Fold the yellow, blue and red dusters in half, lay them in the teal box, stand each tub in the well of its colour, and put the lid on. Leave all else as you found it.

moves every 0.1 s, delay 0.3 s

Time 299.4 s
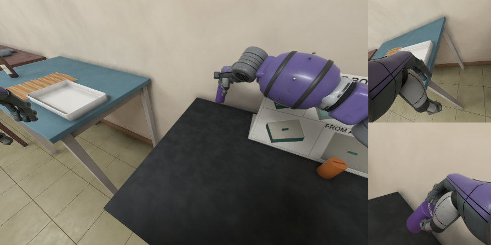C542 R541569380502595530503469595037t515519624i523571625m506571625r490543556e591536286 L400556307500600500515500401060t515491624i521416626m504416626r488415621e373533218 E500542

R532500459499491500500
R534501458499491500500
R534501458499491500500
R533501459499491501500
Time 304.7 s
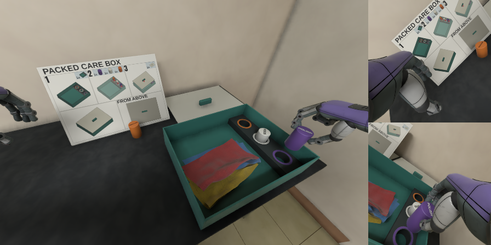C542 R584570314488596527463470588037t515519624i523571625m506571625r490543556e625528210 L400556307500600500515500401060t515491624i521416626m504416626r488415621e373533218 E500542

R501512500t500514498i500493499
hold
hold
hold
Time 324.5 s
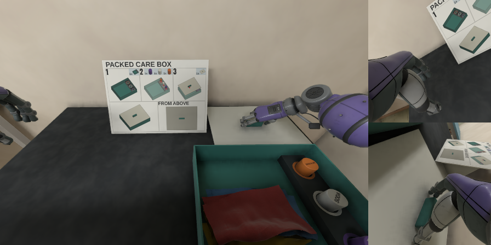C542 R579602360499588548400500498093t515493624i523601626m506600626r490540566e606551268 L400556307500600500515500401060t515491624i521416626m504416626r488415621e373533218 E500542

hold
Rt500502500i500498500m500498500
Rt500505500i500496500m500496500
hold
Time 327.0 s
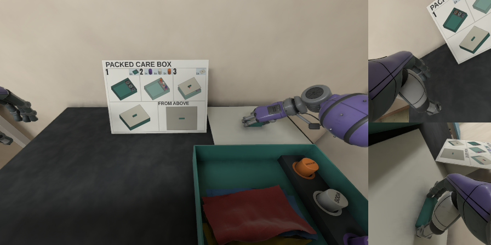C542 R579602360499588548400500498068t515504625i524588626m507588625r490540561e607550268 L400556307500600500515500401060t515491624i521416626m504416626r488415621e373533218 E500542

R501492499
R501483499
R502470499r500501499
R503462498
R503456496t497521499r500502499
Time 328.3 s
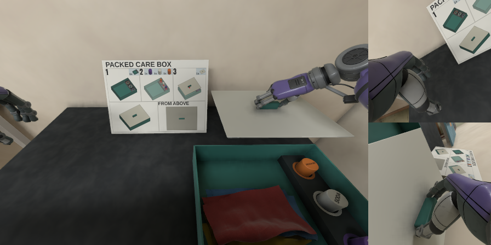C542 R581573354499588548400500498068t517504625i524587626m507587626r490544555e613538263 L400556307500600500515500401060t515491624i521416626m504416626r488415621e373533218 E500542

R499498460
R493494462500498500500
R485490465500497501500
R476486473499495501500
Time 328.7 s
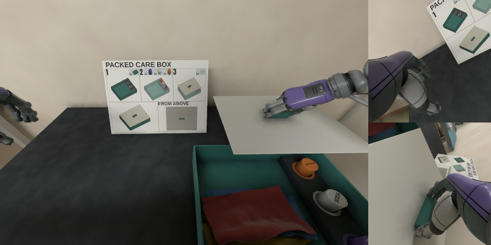C542 R582571337499588548400500498068t516504625i524587626m507587626r490544555e621536247 L400556306500600500515500401060t515491624i521416626m504416626r488415621e373533218 E500542

R469484482499494500500
R466485487500494500500
R464489487500493500500
R463494485500492500500
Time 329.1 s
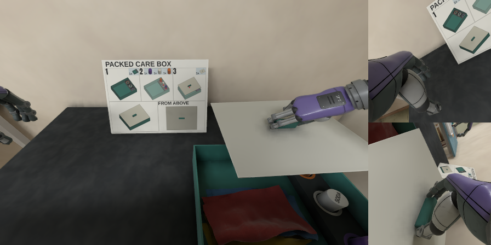C542 R576568323497588548400500494068t516504624i524587626m507587626r490544555e624532236 L400555306500600500515500401060t515491624i521416626m504416626r488415621e372533218 E500542

R462498485500492500500
R465503486500493501500
R466506487500494501500
R471509489500494500500
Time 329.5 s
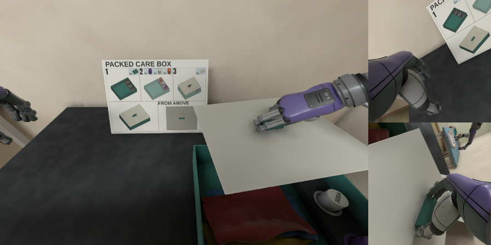C542 R560564317493588547401500484068t515504624i524587626m507588626r490544555e623533239 L400555306500600500515500401060t515491624i521416626m504416626r488415621e373533218 E500542

R474510490500495500500e497502510
R479508491500496501500
R484505493500497501500
R491503495500498500500
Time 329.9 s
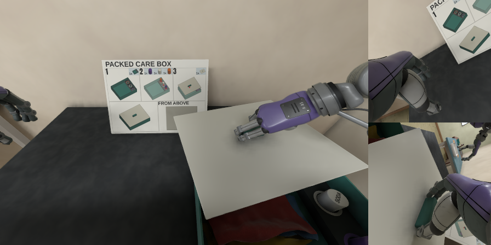C542 R546567312488588546403500475068t515504624i524587626m507587626r490544555e622535244 L400555306500600500515500401060t515491624i521416626m504416626r488415621e373533218 E500542

R497500498
hold
hold
Rt500521499m499489498
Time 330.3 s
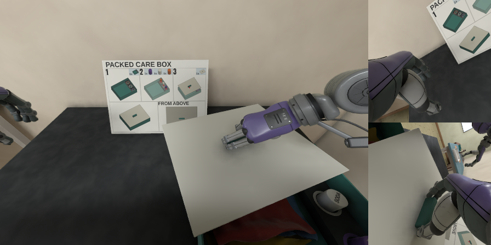C542 R539571309486588546405500470068t515504624i524587626m507588626r490544555e621536247 L400556307500600500515500401060t515491624i521416626m504416626r488415621e373533218 E500542

B499501499
B495503490
B489506473
B481510455
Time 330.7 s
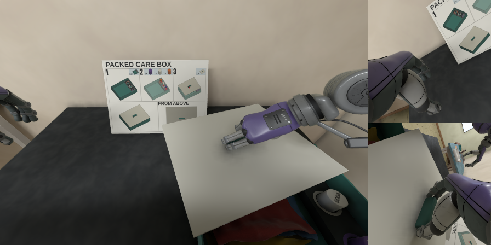C542 R539571309486588546405500470068t515504624i524587626m507588626r490544555e621536247 L400556307500600500515500401060t515491624i521416626m504416626r488415621e373533218 E500542

B475514442
B473516437
B473516437
B477513445
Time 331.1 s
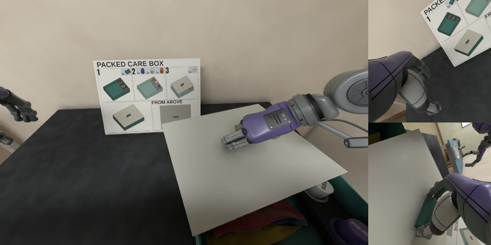C542 R539572309485588545405500470068t516504624i524587626m507587626r490544555e620536247 L400556306500600500515500401060t515491624i521416626m504416626r488415621e372533218 E500542

B483510459
Rt497521499 B491505478
hold
hold
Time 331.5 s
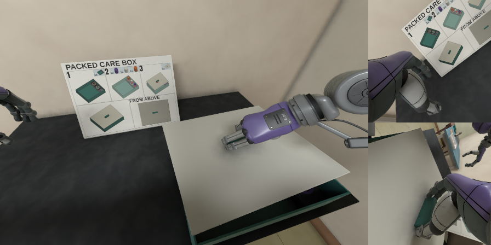C542 R539571309486588546405500470068t517504624i524587626m507587626r490544555e621536248 L400556307500600500515500401060t515491624i521416626m504416626r488415621e373533219 E500542

hold
hold
hold
hold
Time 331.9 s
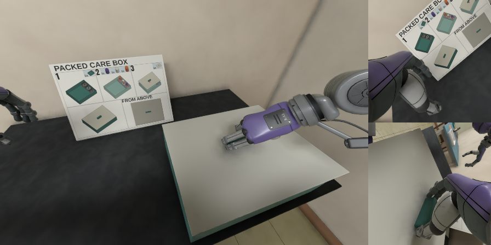C542 R539571309486588546405500470068t516504624i524587626m507587626r490544555e621536248 L400556307500600500515500401060t515491624i521416626m504416626r488415621e373533218 E500542

hold
E491503
E468510
E436520
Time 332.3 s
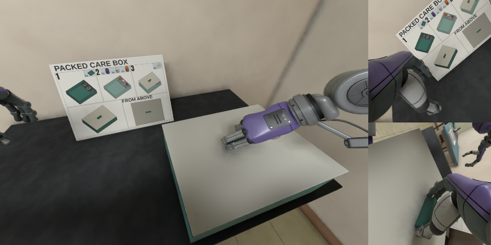C542 R539571309486588546405500470068t516504624i524587626m507587626r490544555e621536247 L400556307500600500515500401060t515491624i521416626m504416626r488415621e373533218 E500542

E408529
E397533
E406530
E436520
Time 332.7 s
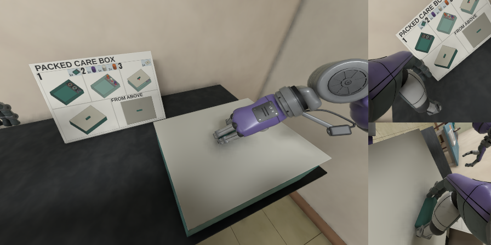C544 R530571313481588544408500460068t516504624i524587626m507587626r490544555e618536261 L392555296500600500525500403060t515491624i521416626m504416626r488415621e374532205 E494544

hold
hold
hold
hold
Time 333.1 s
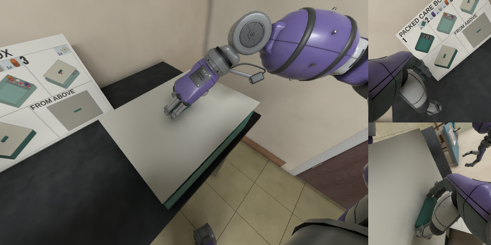C551 R495568320465588533431500428068t516504624i524587626m507587626r490544555e596533306 L374552251500600500561500421060t515491624i521416626m504416626r488415621e393530160 E471551

hold
hold
R500503502503500502500
R500508504505500503500
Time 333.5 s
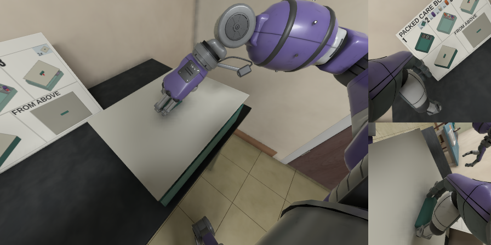C552 R491568320464588531434500425068t516504624i524587626m507587626r490544555e593533310 L373552245500600500564500423060t515491624i521416626m504416626r488415621e396530156 E469552

R501509503504500503500
R501507501503500502500
R501506499
R501505498
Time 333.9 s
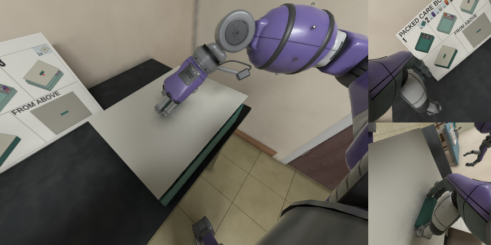C552 R491570322462586535434501425068t516504624i524587626m507587626r490544555e594533309 L373552245500600500564500423060t515491624i521416626m504416626r488415621e396530156 E469552

R500503497
R500500496
R501498495
R501499495
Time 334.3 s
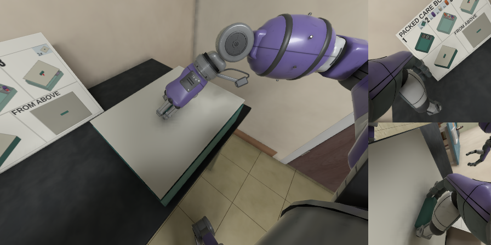C552 R491574322461584537434502425068t516504624i524587626m507587626r490544555e595534308 L373552245500600500564500423060t515491624i521416626m504416626r488415621e396530156 E469552

R500501497499500500500
R500502498
R501503499498500500500
R501503499498500499500
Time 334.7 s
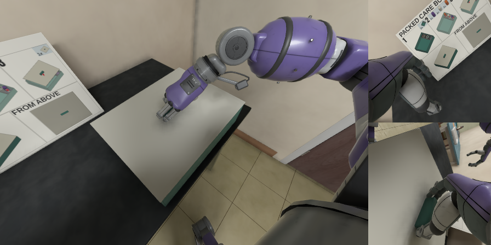C552 R491574320461584537434502425068t516504624i524587626m507587626r490544555e595534308 L373552245500600500564500423060t515491624i521416626m504416626r488415621e396530156 E469552

R501504499498500499500
R501503499
R501502499499500500500
R500501500
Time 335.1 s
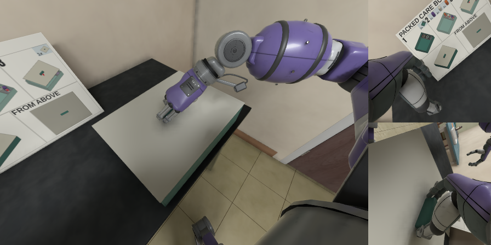C552 R491576320461585535434500425068t515504624i524587626m506587626r490544555e595535308 L373552245500600500564500423060t515491624i521416626m504416626r488415621e396530156 E469552

R500501500
hold
hold
R500502500
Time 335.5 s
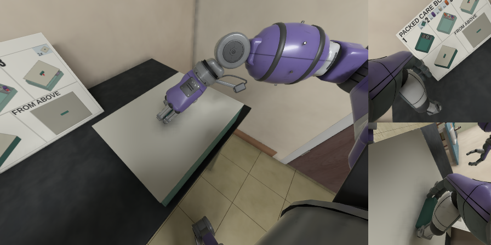C552 R491577320461586533434499425068t514504624i524587626m506587625r490544555e595535308 L373552245500600500564500423060t515491624i521416626m504416626r488415621e396530156 E469552

R500503500t501522499i500491499
hold
R500503500
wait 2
R500504500t501511500i500496500m500495499
R500503500t501500500i500500501m500499500
R500502500t500499500i500501500m500501500
R500499500t500499500i500501500m500502500
R500490500t500499500i500502499m500502500
R501478499t500498500i500503500m500503500
R506465495t501493500i500509500m500508500r500498504
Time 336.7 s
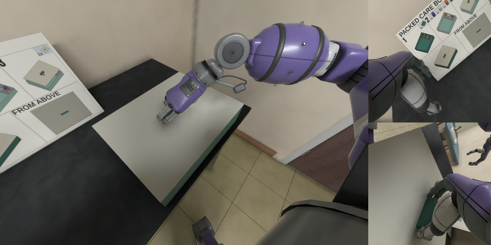C552 R491578320461586534434499425071t514502624i523588625m506588625r490544555e595535308 L373552245500600500564500423060t515491624i521416626m504416626r488415621e396530156 E469552

R511457491t501491500i500511500m500510500r500499505
R515459487t501495500r500499505
R517465484i500503500r500499505
R516473486r500499505
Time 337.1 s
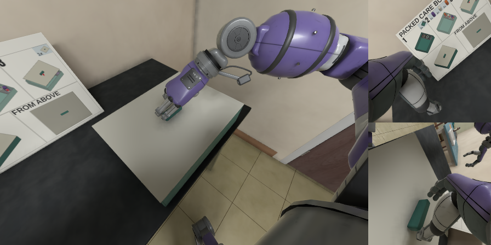C552 R492569319461586533434499425080t514498624i523593625m506593625r490543556e596533308 L373552245500600500564500423060t515491624i521416626m504416626r488415621e396530156 E469552

R512481490r500499504
R506490494
Rr500499501
R500500501
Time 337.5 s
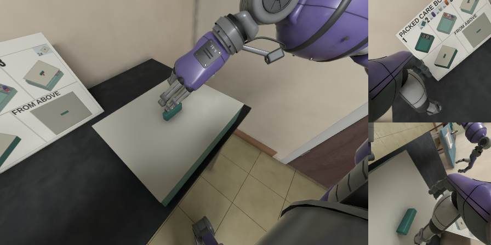C552 R498554314461586534434499425092t515493624i524601625m506600625r490541563e601528303 L373552245500600500564500423060t515491624i521416626m504416626r488415621e396530156 E469552

hold
hold
hold
hold
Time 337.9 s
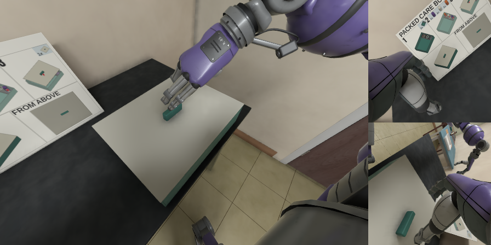C552 R500551312461586533434499425092t515493624i524601625m506600625r490540566e602527302 L373552245500600500564500423060t515491624i521416626m504416626r488415621e396530156 E469552

hold
hold
hold
hold
